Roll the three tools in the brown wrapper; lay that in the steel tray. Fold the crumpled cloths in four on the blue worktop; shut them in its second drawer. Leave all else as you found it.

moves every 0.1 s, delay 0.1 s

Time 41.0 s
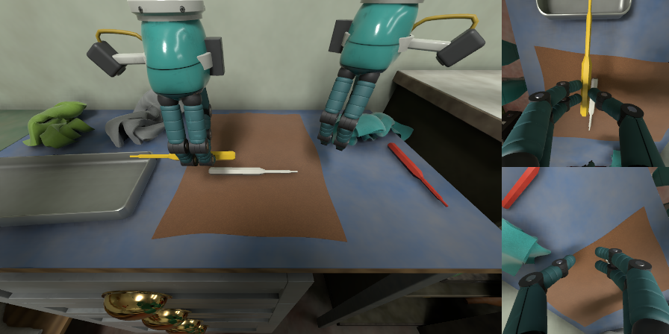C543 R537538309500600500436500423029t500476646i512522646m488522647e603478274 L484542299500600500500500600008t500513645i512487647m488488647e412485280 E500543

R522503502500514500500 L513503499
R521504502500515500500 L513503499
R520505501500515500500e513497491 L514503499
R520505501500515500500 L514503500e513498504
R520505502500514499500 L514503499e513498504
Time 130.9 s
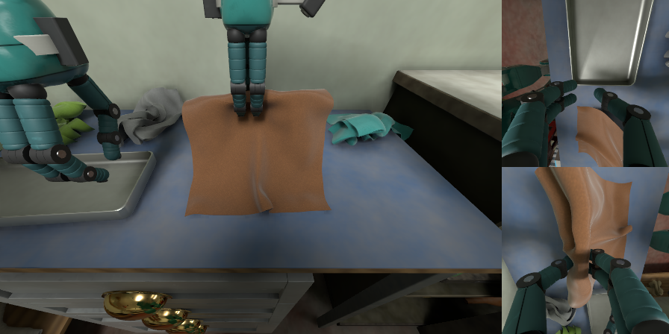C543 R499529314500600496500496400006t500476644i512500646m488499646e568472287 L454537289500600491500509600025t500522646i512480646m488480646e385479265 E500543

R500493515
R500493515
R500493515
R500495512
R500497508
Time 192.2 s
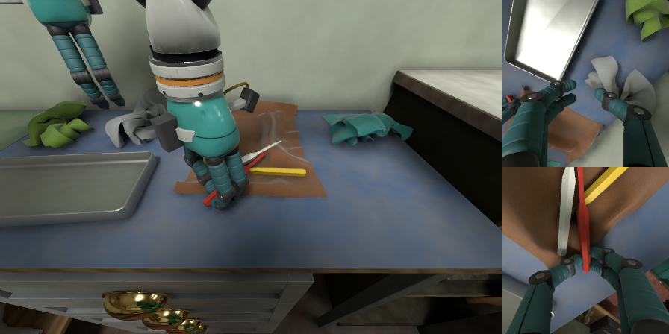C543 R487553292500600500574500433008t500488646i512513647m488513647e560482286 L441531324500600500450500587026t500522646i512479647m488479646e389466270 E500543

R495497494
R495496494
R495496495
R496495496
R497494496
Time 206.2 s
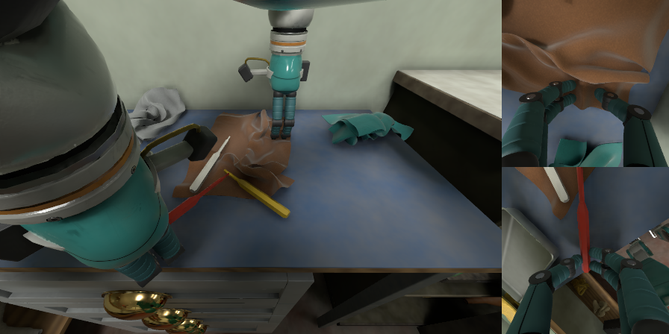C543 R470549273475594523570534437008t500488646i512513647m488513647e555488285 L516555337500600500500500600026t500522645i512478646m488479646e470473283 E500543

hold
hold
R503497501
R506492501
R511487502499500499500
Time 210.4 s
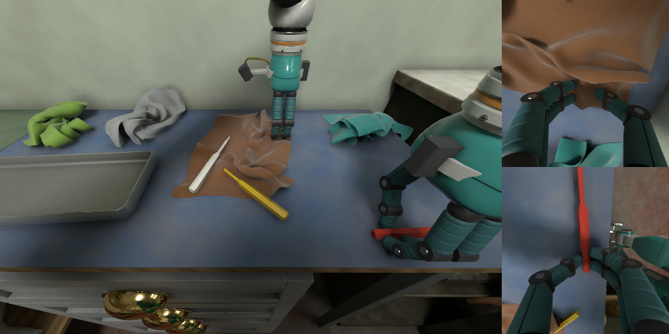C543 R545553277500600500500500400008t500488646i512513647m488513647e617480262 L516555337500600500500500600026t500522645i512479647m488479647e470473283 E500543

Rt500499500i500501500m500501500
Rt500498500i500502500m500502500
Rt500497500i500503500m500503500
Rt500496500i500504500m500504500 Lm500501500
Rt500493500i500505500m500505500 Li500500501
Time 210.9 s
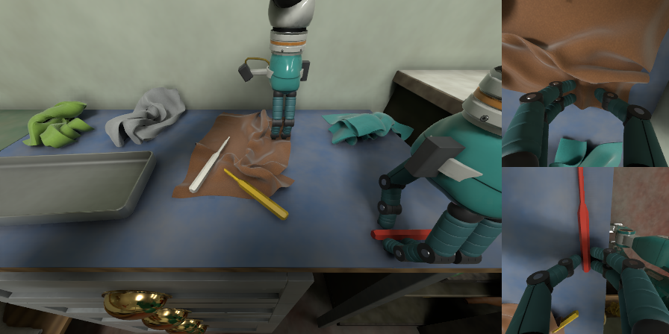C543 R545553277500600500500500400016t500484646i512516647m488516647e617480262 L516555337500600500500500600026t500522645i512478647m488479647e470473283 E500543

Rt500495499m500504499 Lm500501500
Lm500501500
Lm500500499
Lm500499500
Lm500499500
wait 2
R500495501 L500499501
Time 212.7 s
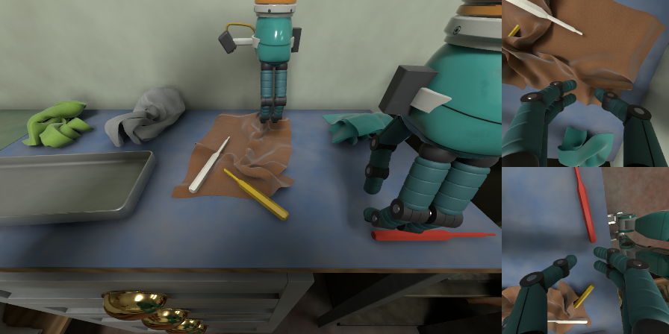C543 R536542281500600500478500403025t500479645i512520647m488520646e610477269 L507543332500600500492500600026t500522645i512479646m488479646e455456287 E500543

R479498510500514499500 L478498487499493500500
R479497511501515500500 L478496488500493499500
R479498511500515500500 L478496488500494500500
R479498511500514500500 L478496487499494500500
R479498511500514500500 L479496488499493500500e481486496
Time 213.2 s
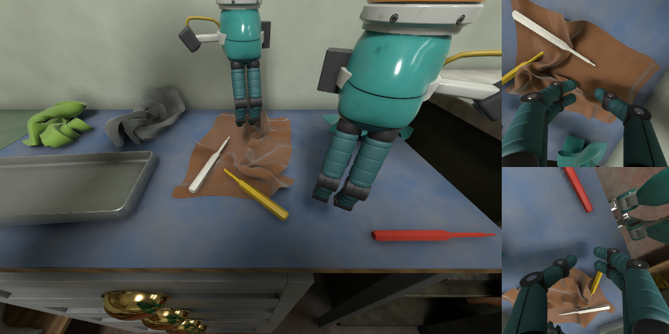C543 R525541287500600500452500412025t500479645i512520647m488520646e598479276 L495541326500600501479499598026t500522645i512479646m488479646e442447287 E500543

R480498510500514500500 L478496488499493500500e481485495
R481498509500514500500 L479496488500494500500
R484498508501511500500 L483498491500495500500
R489499506501508500500 L489498494499496500500
R495500503 L494499497
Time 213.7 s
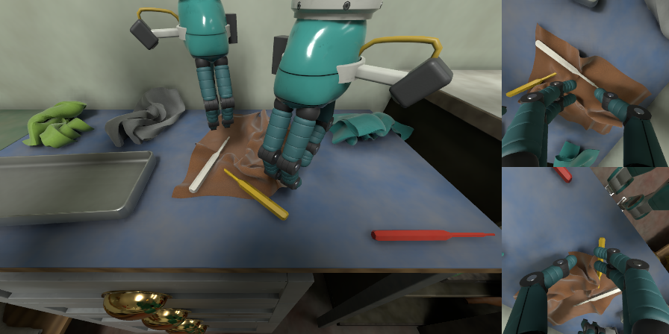C543 R514539292500600500431500428025t500479645i512520647m488520646e587481281 L484538320500600501467500594026t500522645i512479646m488479646e430440284 E500543

hold
hold
hold
R500501499 L500501498500497500500
R501501498 L499501496500494500500
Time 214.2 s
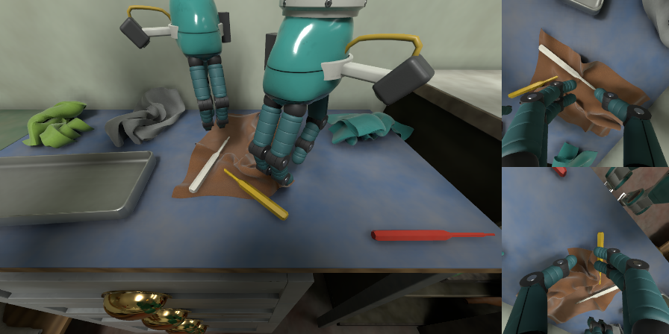C543 R513539293500600500429500429025t500479645i512520647m488520646e587481282 L483538319500600500466500594026t500522645i512479646m488479646e430439284 E500543

R502501498 L498502494500490500500
R503500497 L498502491500487500500
R503501497 L498502490500485500500e501491497
R502501497 L498502490500484500500e502491497
R502501497 L497503490500484500500e501493497
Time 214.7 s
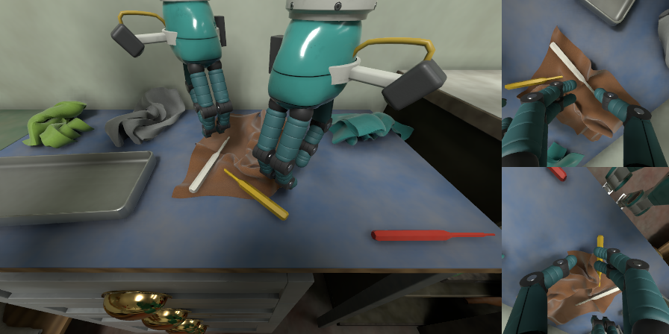C543 R514540291500600500429500429025t500479645i512520647m488520646e588481281 L482539314500600500443500582026t500522645i512479646m488479646e430436283 E500543

R503500497 L497503490500485500500e500494498
R503500497 L497502490500485500500e501494498
R503501496 L498503490500485500500e501494498
R503500497 L498502491500485499500e502493497
R503501497 L498503490499485499500
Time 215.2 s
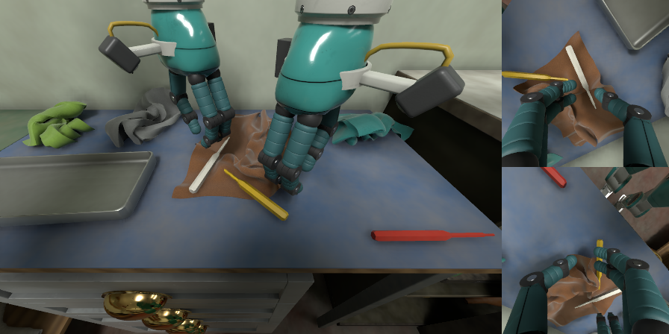C543 R515540290500600500429500429025t500479645i512520647m488520646e589481280 L481540309500600501424500565026t500522645i512479646m488479646e430433282 E500543

R502501497 L498502490500485500500
R502501497 L498503490500485500500
R503501497 L498504490500485500500
R503501497 L498505490499485500500
R503500496 L498507491500489500500
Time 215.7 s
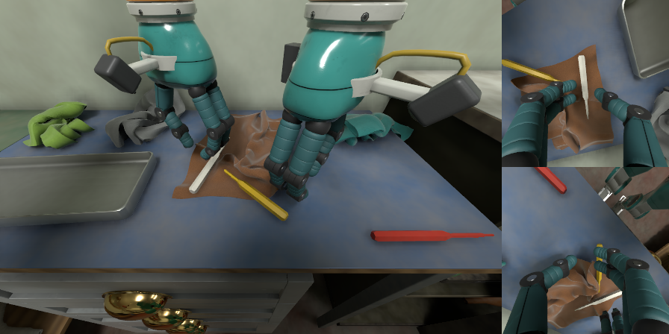C543 R517541288500600500429500429025t500479645i512520647m488520646e591481279 L479542304500600500409500541026t500522645i512479646m488479646e432431281 E500543

R503500496 L498511491500492500500
R503501497 L500513493500494500500e499510504
R502501497 L500516494500496500500e498513506
R502501497 L500517496500498500500e503511505
R502500497 L500516497500499500500e506509504
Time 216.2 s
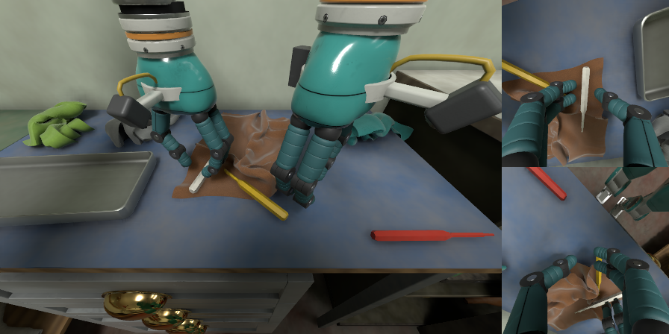C543 R518541286500600500429500429025t500479645i512520647m488520646e593482279 L479550300500600500404500528026t500522645i512479646m488479646e433435283 E500543

R502499498 L500512499e504507503
R502501498 L500511499e503507503
Le501503501
L500500501
hold
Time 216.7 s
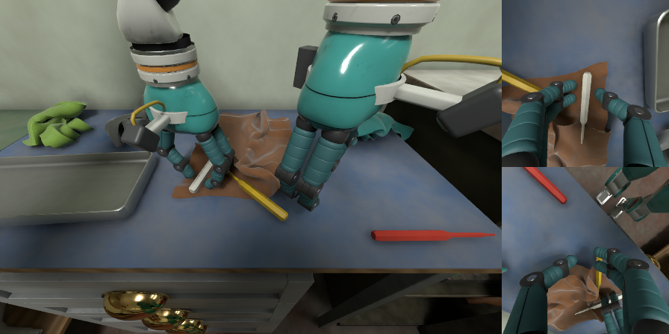C543 R519541285500600500429500429025t500479645i512520647m488520646e593481278 L479554299500600500404500528026t500522645i512479646m488479646e435437284 E500543

hold
hold
hold
Lt500496500i500504500m500503500
Lt500495500i500505500m500504500
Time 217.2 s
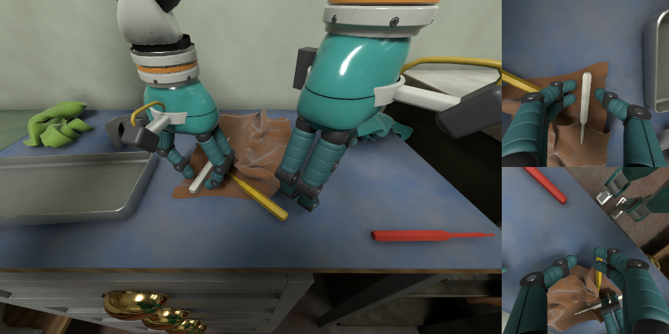C543 R519541285500600500429500429025t500479645i512520647m488520646e593482278 L479554299500600500404500528026t500522645i512479646m488479646e434437284 E500543

Lt500495500m500504500
Lt500495500i500505500m500504500
Lt500495500i500505500m500504500
Lt500495500i500505500m500504500
Lt500495500i500505500m500505500
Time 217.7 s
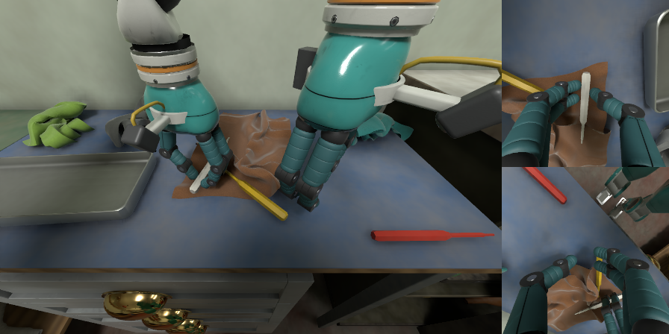C543 R519541285500600500429500429025t500479645i512520647m488520646e593482278 L479554299500600500404500528012t500514646i512486647m488484646e434437284 E500543

Lt500500499i500500499m500505500
Lt500498499i500502499m500501500
Lt500494497i500505498m500503498
Lt500490496i500508497m500505497
Lt500488495i500509497m500507497
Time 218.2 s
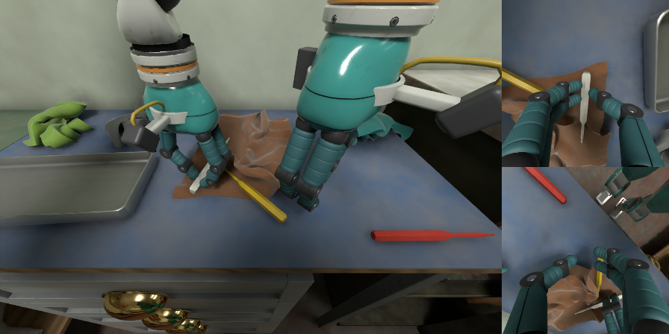C543 R519541285500600500429500429025t500479645i512520647m488520646e593482278 L479554299500600500404500528008t500513645i512488646m488487646e434437284 E500543

Lt500490496i500508497m500506498
Lt500495498i500505498m500502499
hold
Lm500503499
hold
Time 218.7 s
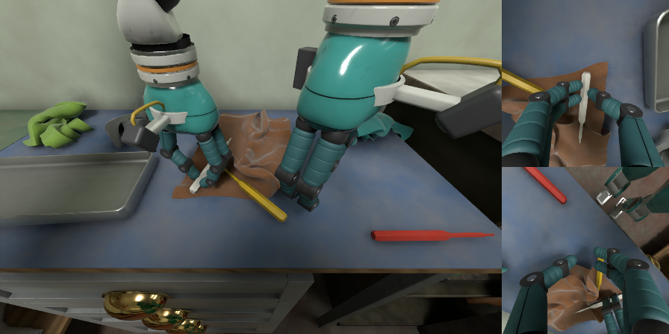C543 R519541285500600500429500429025t500479645i512520647m488520646e593482278 L479554299500600500404500528007t500512645i512488646m488487646e434437284 E500543

hold
hold
hold
hold
hold
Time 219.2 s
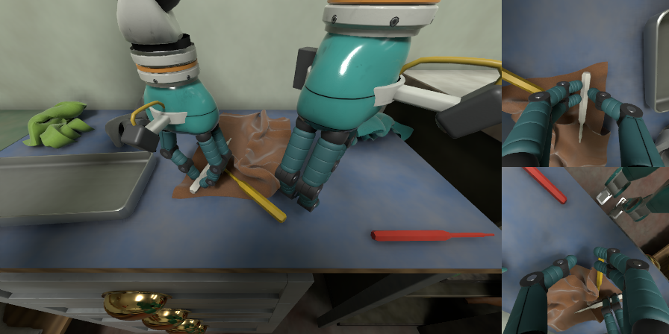C543 R519541285500600500429500429025t500479645i512520647m488520646e593482278 L479554299500600500404500528007t500512645i512488646m488487646e434437284 E500543

L500499500
L500497500
L500495500
L500493500
L500492500i500502500
L500493500t500498500i500501500
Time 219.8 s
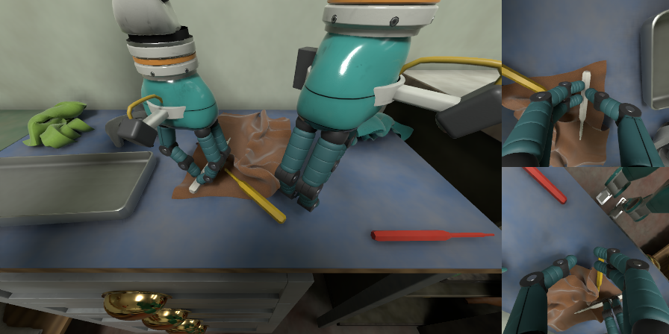C543 R519541285500600500429500429025t500479645i512520647m488520646e593482278 L479552299500600500404500528000t500507643i512492645m488490645e433435283 E500543

L500495500t500502503i500499502m500500502
L500496500t500500502i500502501m500502501
Lt500498502i500502501m500503501
Li500504500m500505500
Lt500498500m500505500
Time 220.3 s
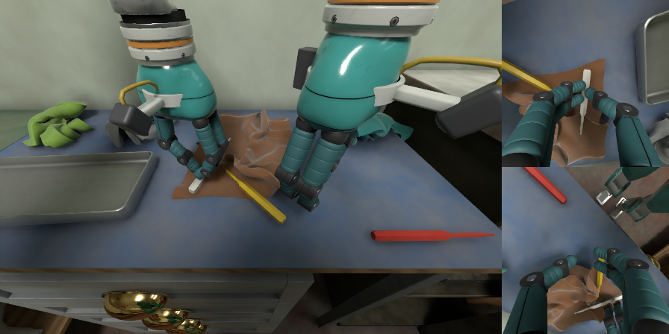C543 R519541285500600500429500429025t500479645i512520647m488520646e593482278 L479549299500600500404500528000t500506646i512493646m488492647e433434283 E500543

Lt500496498i500503499m500503499
Lt500493497i500505498m500504498
Lt500491495i500507497m500506497
Lt500497498i500503499m500502499
Lt500499500i500502500m500501500
Lt500498500
Lt500500499i500500499m500499500
Lt500508500i500493500m500493500
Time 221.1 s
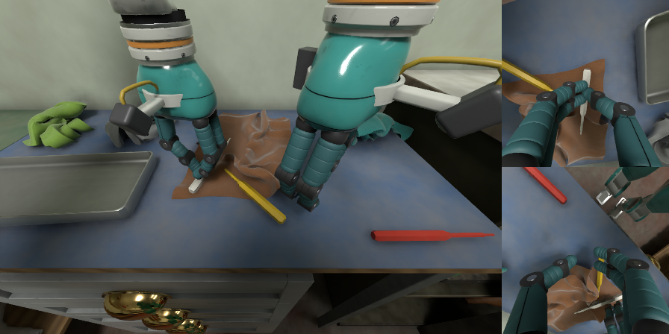C543 R519541285500600500429500429025t500479645i512520647m488520646e593482278 L479549300500600500404500528000t500504645i512495647m488495646e433434283 E500543

Lt500515500i500486500m500486500
Lt500516501i500485501m500486501
Li500489500
Lt500505500m500495500
hold
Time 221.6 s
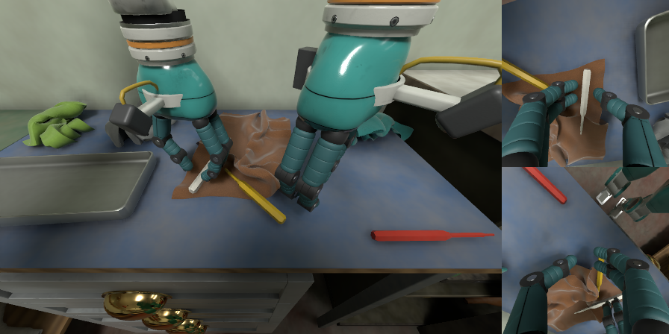C543 R519541285500600500429500429025t500479645i512520647m488520646e593482278 L479549300500600500404500528025t500521646i512480646m488480647e433434283 E500543

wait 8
L500501500
L500502501
L500504502
L500506502
L501507502
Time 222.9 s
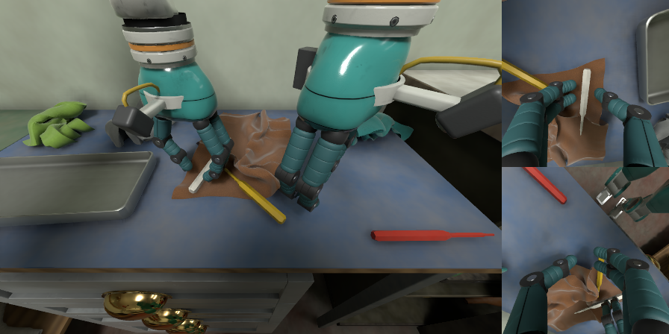C543 R519541285500600500429500429025t500479645i512520647m488520646e593482278 L479551300500600500404500528026t500522645i512479646m488479647e433436283 E500543

L501506502
L501506502
L500507502
L500506501
L500503501
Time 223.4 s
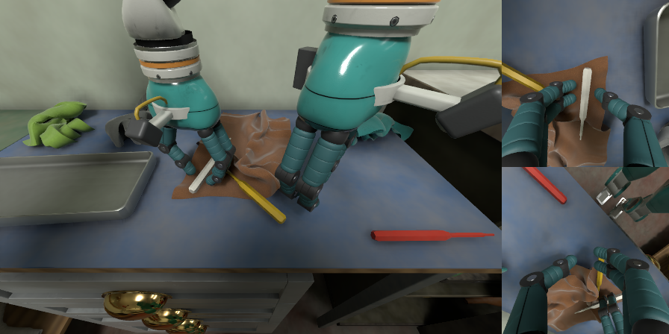C543 R519541285500600500429500429025t500479645i512520647m488520646e593482278 L479554301500600500404500528026t500522645i512479646m488479647e434439284 E500543

hold
hold
hold
hold
hold
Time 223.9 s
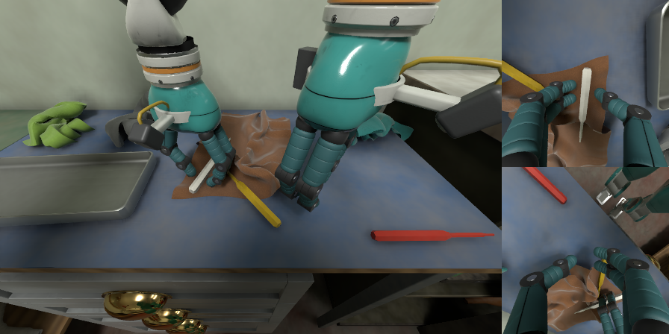C543 R519541285500600500429500429025t500479645i512520647m488520646e593482278 L479555301500600500404500528026t500522645i512479646m488479647e434439284 E500543

L500500500t500495500i500505500m500505500
hold
Lt500495500m500505500
Lt500495500i500505500m500505500
Lt500495500i500505500m500505500
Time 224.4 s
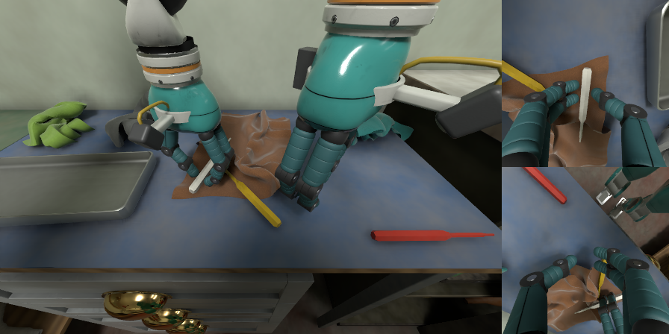C543 R519541285500600500429500429025t500479645i512520647m488520646e593482278 L479555301500600500404500528015t500516645i512484646m488484647e434439284 E500543

Lt500495500i500505500m500505500
Lt500499500i500505500m500502500
Lt500496498i500503499m500503499
L500501500t500491496i500506497m500507497
Lt500487494i500509496m500510496
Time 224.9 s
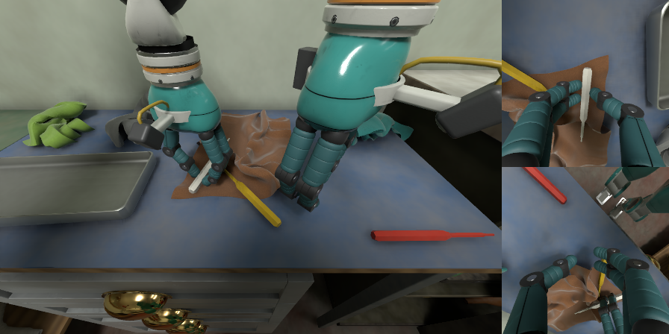C543 R519541285500600500429500429025t500479645i512520647m488520646e593482278 L479555301500600500404500528010t500514646i512487647m488487647e434439284 E500543

Lt500487495
hold
hold
hold
hold
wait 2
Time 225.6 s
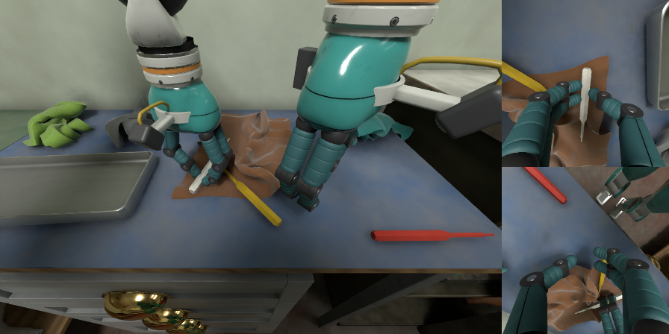C543 R519541285500600500429500429025t500479645i512520647m488520646e593482278 L479555301500600500404500528008t500513645i512488646m488487647e434439284 E500543

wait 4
L500499500
L500498500
L500496500
L500495500
L500494500
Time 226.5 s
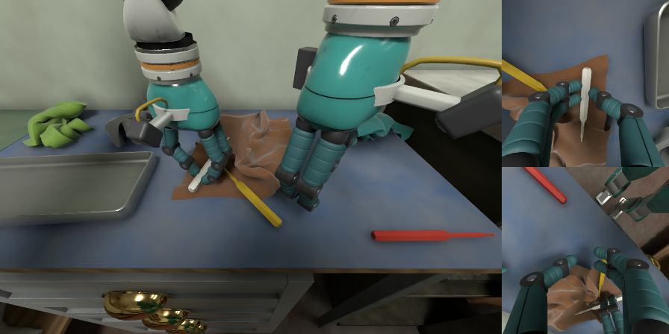C543 R519541285500600500429500429025t500479645i512520647m488520646e593482278 L479553301500600500404500528008t500513645i512488646m488487647e433438284 E500543

L500494500
L501494500
L501495499
L500496500
L499497500
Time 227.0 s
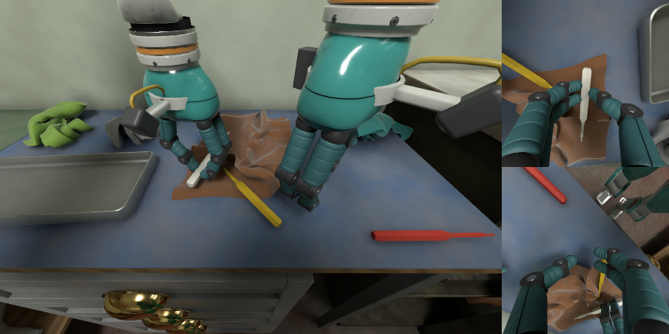C543 R519541285500600500429500429025t500479645i512520647m488520646e593482278 L479550301500600500404500528008t500513645i512488646m488487647e432436283 E500543

hold
hold
hold
R498500500 L500500503
R496500500500501500500 L500500506
R494501501 L500500509
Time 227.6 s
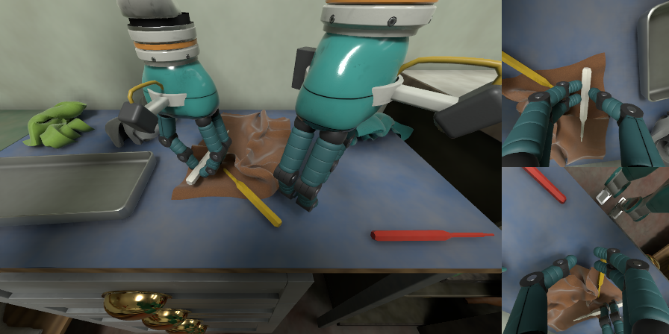C543 R519541285500600500429500429025t500479645i512520647m488520646e593482278 L479550302500600500404500528008t500513645i512488646m488487647e432436283 E500543

R493503501500501500500 L500500511e501502501
R492503501500502500500 L500499513
R491502501 L500499513
R491502501500502500500 L499500513
R491503501 L499500513
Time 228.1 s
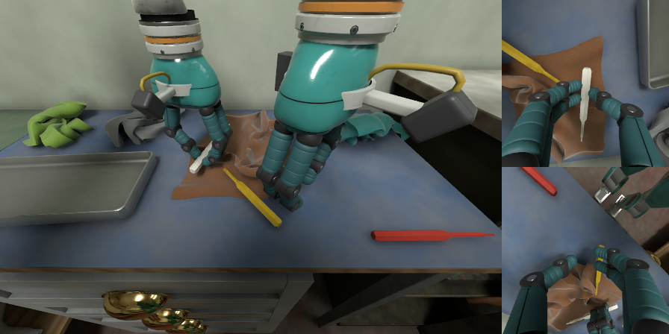C543 R514542286500600500427500432025t500479645i512520647m488520646e588483280 L479550309500600500404500528008t500513645i512488646m488487647e431439284 E500543

R492503501500502500500 L499500512
R492503500 L500501511
R492502501501502500500 L500504509
R491502501 L500507506
R491503501500502500500 L500510503
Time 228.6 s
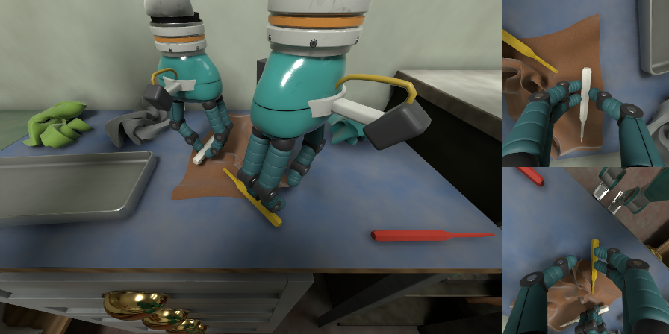C543 R509544286500600501425501434025t500479645i512520647m488520646e584484282 L479551314500600500404500528008t500513645i512488646m488487647e431442285 E500543

R492503501 L500511502
R494502500500501500500 L500509501
R496501500 L500506500
L500503500
L500503500
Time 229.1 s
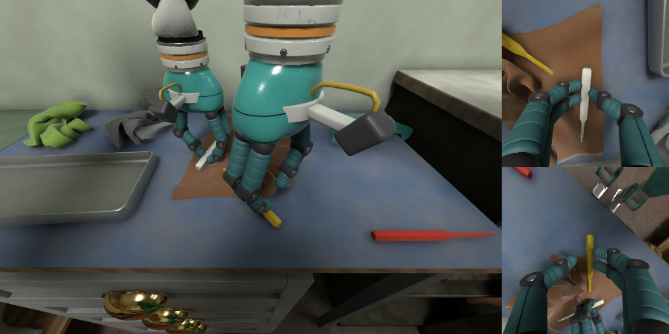C543 R507545287500600501424501435025t500479645i512520647m488520646e581485282 L479555315500600500404500528008t500513645i512488646m488487647e432445286 E500543

hold
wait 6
R499501500
R499503500500501500500
R498506499
R498508499
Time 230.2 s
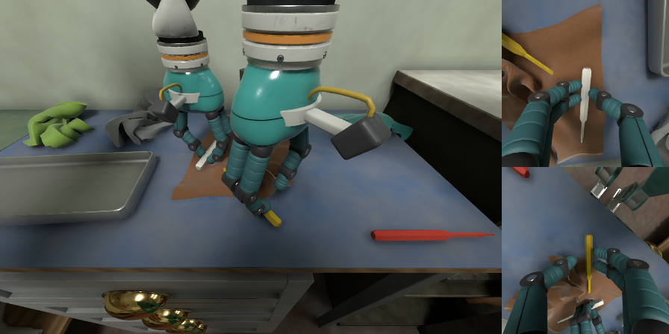C543 R506546286500600501423501436025t500479645i512520647m488520646e580486282 L479555315500600500404500528008t500513645i512488646m488487646e432445286 E500543

R498508499
R498508499500501500500
R498509500
R499509500
R500509500
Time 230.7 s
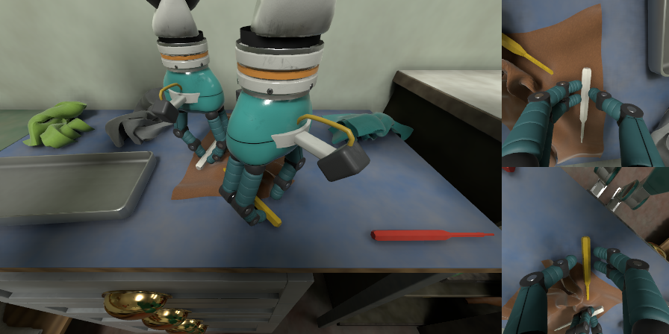C543 R505551286500600501423501437025t500479645i512520647m488520646e579489282 L479555315500600500404500528008t500513645i512488646m488487646e432445286 E500543

R500508500
R500506500
R500505500
hold
R500501501
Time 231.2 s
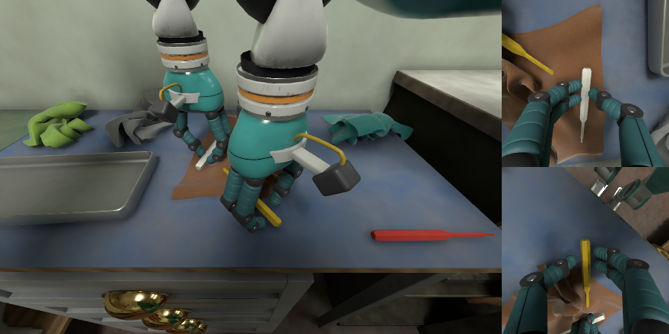C543 R505554286500600500423501437025t500479645i512520647m488520646e579491281 L479555315500600500404500528008t500513645i512488646m488487646e432445286 E500543

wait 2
Rt500505500i500495500m500496500
hold
Rm500496500
Rt500505500i500494500m500496500
Rm500496500 L500503500500500500500
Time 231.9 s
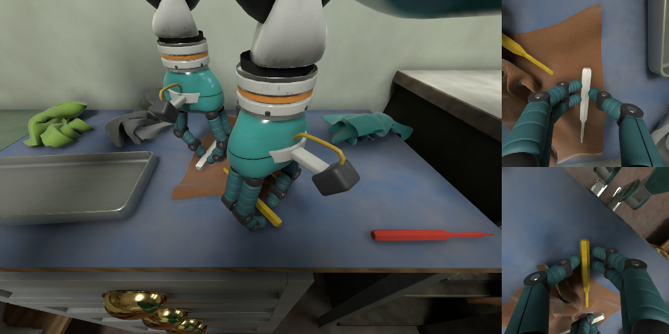C543 R505554286500600500423500437016t500484645i512517647m488516646e579491281 L479555315500600500404500528008t500513645i512488646m488487646e432445286 E500543

Rt500505500i500494499m500496500
Rt500505500i500493499m500495500
Rt500499500i500496499m500501500
Rt500505497i500494498m500496498
Rt500511496i500490497m500491497
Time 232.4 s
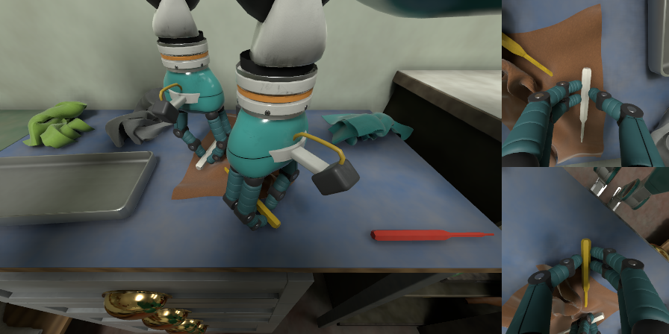C543 R505553286500600500423500437011t500487646i512515647m488514647e579491281 L479555315500600501404499528008t500513645i512488646m488487646e432445286 E500543

Rt500515494i500488496m500488496
Rm500489496
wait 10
R501501500
R503500498
R504500496
